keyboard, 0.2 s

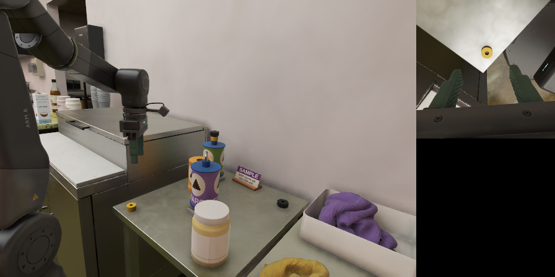R -211 247 683, 0 100 0, 4 0 -100, 62. Base. Camera 438, 1 26 97, 100 -4 0

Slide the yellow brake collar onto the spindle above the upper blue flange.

> a15 f43 s2
